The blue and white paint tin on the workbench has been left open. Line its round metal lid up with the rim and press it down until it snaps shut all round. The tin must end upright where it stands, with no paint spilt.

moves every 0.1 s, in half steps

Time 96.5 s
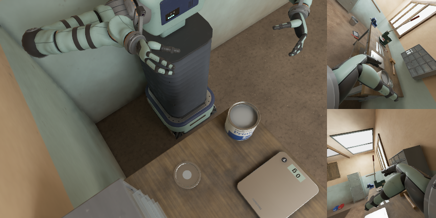C565 R493636347595522476488457411080t513490603i518589604m503590605e382648381 L581672386417495444449465579081t513510603i518411604m503411605e607706492

R499496501 L499498501
Rt500499500i500502500
Rt500493497i500508496m500505498
R499498504t500486493i500516491m500512493 L500496503
Rt499484490i500517489m500514491
Rt500486489i500515488m500513490
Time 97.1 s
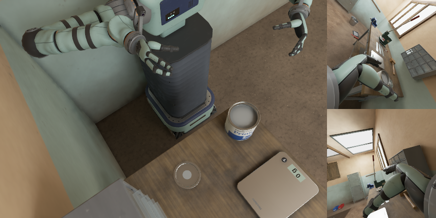C565 R493636347595522476488457411080t512477597i518600599m503600600e382648381 L581672386417495444449465579081t513510603i518411604m503411605e607706493

Ri500510491m500511492
Rt500496495m500507494
hold
Rt500499499
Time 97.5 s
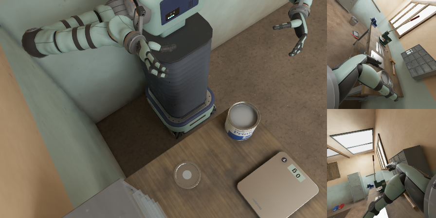C565 R493636347595522477488457411080t512469589i518610590m503610591e382648381 L581672386417495444449465579081t513510603i518411604m503411605e607706493

R497498497
R488500481500506503500
R472504454501514507500
R453512426505520511500e490528501
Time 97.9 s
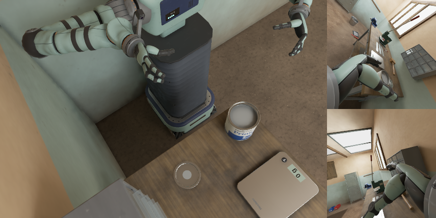C565 R490637342593524472484457411080t512469589i518610590m503611591e381649382 L581672386417495444449465579081t513510603i518411604m503411605e607706493

R438524402508526517500e489546494
R427544384512526521500e492554491
R423568377519522526500e496564487
R428594380525516529500e505572479
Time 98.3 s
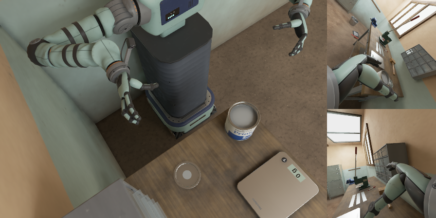C565 R477645320584538461476461411080t512469589i518610590m503611591e379662380 L581672386417495444449465579081t513510603i518411604m503411605e607705493

R449620390529504530500e517578469 Le500500500
R479640406531490532500e533578459
R512652429531478532500e546572453
R546650453528466532500e560564447
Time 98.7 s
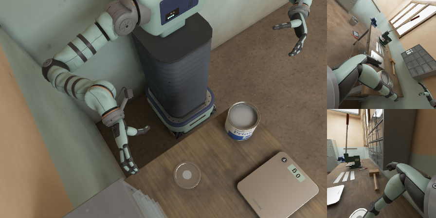C565 R470678296571566477488479403080t512469589i518610590m503611591e385678372 L581672386417495444449465578081t513510603i518411604m503411605e607705493

R572636474521458530500e570556446
R586616494514454526500e574540447
R588596507510454521500e571528453
R580574511504458518500e567518460
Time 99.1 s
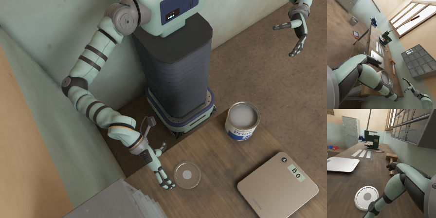C565 R487706294559580508524492403080t512469589i518610590m503611591e401688362 L581672386417495444449465578081t513510603i518411604m503411605e607705493

R566552514500466514500e556510468
R545530512500476508500e538504479
R523514509499488504500
R507500504499496501500
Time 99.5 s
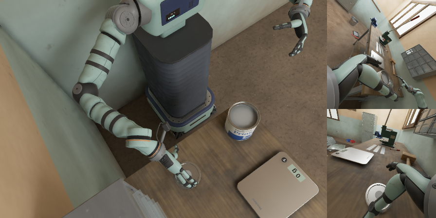C565 R497715296550584519542495410080t512469589i518610590m503611591e409689357 L581672386417495444449465579081t513510603i518411604m503411605e607705493

hold
hold
R500498503
R500502500t500503503i500495504m500496504
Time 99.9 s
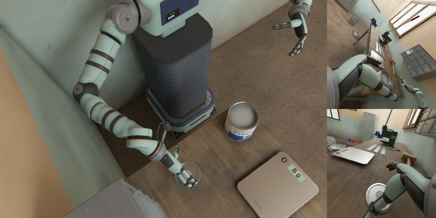C565 R498715296550584519543495410080t512469589i518610590m503611591e409689357 L581672386417495444449465579081t513510603i518411604m503411605e607705493

R499518496t500509507i500489508m500491508
R499534490t500510508i500492506m500493506
R499544484t500507505i500495502m500498500
R502548484t500497498i500498502m500497502
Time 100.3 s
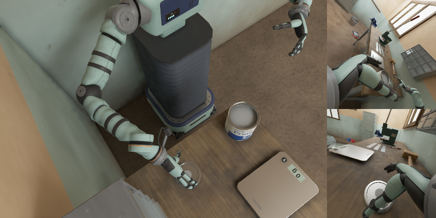C565 R498722294550584519543495410080t512478597i518601597m503603597e411693357 L581672386417495444449465579081t513510603i518411604m503411605e607705493

R500548489t500498498i500497502m500495503
R500542494t500500499m500496503
R499530499t500502502m500497502
R499518504
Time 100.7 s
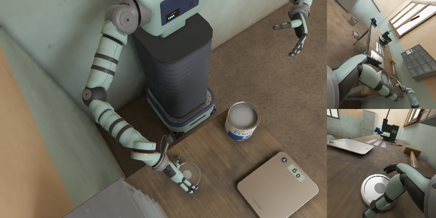C565 R498731292550584519543495410080t512477596i518598599m503599599e414698358 L581672386417495444449465579081t513510603i518411604m503411605e607705493

R496508513
R491500523t500502501
R488498531500500503500t500505502i500498501m499497501
R487498535t500512504i500491503m499493502
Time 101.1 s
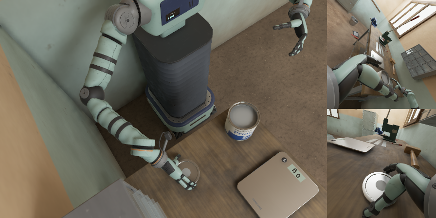C565 R496733296550585518543495410080t513480598i518598599m504601599e410698360 L581672386417495444449465579081t513510603i518411604m503411605e607705493

R485498539t500517506i500487505m500491503
R484500544t500513504i500491503m500493502
R484502546500500503500t498503501i500499501
R484504544t497497499i500500501m499493504
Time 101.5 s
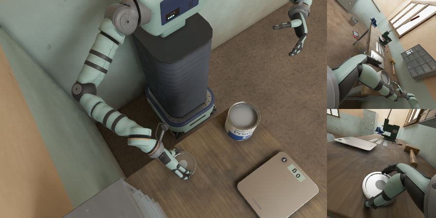C565 R493732304549585518542495410080t517493603i517587603m504597601e403696363 L581672387417495444449465579081t513510603i518411604m503411605e607705493

R484504541t496497500i500500502
R485504537499500501500i500500502
R488508531494500500500t497494498i500503499m499496501
R491508525493498498500t499490496i500510495m498502498
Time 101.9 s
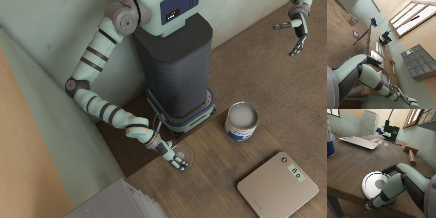C565 R490732311549586515542492410080t513489602i517589604m506597602e397695367 L581672386417495444449465579081t513510603i518411604m503411605e607706493

Rt499492496i500509495m497503497
R498502507500500500500i500508495
Ri500505496m497499499
Rt500499500i500504497m497498500
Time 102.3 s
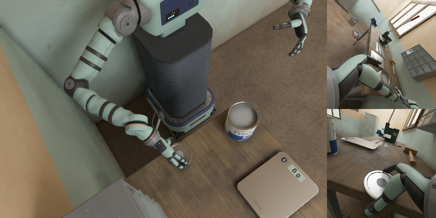C565 R490733313549586513543490410080t512481598i517595602m504601599e396695368 L581672386417495444449465579081t513510603i518411604m503411605e607705493

R499496501500500500500i501503497
R499494501i501503497
R500492500i500503497m498498501
R503492492i500503497m499498501
